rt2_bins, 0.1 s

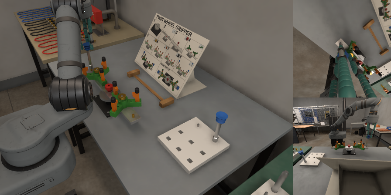R 414 441 1061, 1 -1 -100, 100 -1 1, 37. Base. Camera 108 -520 1523, 43 65 -63, 83 -56 0

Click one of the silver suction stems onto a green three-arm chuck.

0 128 128 126 128 128 128 206 128 128 128
